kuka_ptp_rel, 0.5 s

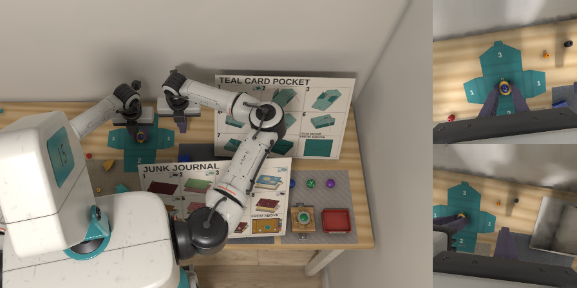R joints 90 43 -105 92 -90 75 -120, 493 -235 869, 0 0 -100, -19 -98 0, 0. L joints 76 -16 -96 37 -97 78 -137, 522 -88 814, 0 0 -100, -20 -98 0, 31. Torso joints 384. Base. Camera -191 -219 2151, 43 -8 -90, -20 -98 -1

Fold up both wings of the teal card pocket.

R: PTP_REL {A1 -0.21, A2 -0.11, A3 -0.07, A4 0.15, A5 -0.22, A6 -0.20, A7 0.31}
R: GRIP(0.5)
L: PTP_REL {A1 0.94, A2 2.17, A3 0.29, A4 4.31, A5 -0.03, A6 0.08, A7 1.99}
L: GRIP(46.0)
